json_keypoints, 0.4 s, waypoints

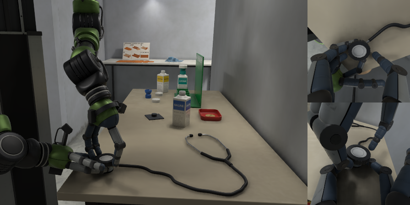R 395 -53 20, 75 61 -25, 66 -70 28, 62, tips 0 -22 147, 12 104 128, -12 10 143. L 395 -53 43, 0 -1 -100, 99 -12 0, 60, tips 0 42 145, 12 -36 147, -12 -35 147. Base. Camera 812 -499 344, -50 83 -25, 86 52 1
{"right": {"points": [305.2, -126.2, 49.4, 368.4, -24.3, 8.2, 422.5, -81.5, 31.4], "thumb": [0.0, -22.1, 146.7], "index": [11.5, 103.7, 127.8], "middle": [-11.5, 10.4, 142.6]}, "left": {"points": [395.5, -51.7, 162.7, 434.9, -57.4, 42.6, 355.4, -47.9, 42.8], "thumb": [0.0, 41.5, 145.2], "index": [11.5, -36.2, 146.8], "middle": [-11.5, -35.3, 146.8]}, "base": [0.0, 0.0, 0.000]}

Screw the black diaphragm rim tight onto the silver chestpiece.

{"right": {"points": [304.6, -126.1, 49.1, 372.5, -29.3, 9.8, 417.0, -76.3, 28.7], "thumb": [0.0, -11.8, 143.8], "index": [11.5, 103.4, 128.2], "middle": [-11.5, -8.9, 132.1]}, "left": {"points": [395.6, -51.3, 165.3, 437.0, -55.8, 45.1, 353.3, -48.4, 45.4], "thumb": [0.0, 41.0, 145.2], "index": [11.5, -40.3, 146.9], "middle": [-11.5, -40.5, 146.7]}, "base": [-0.1, 0.0, 0.000]}
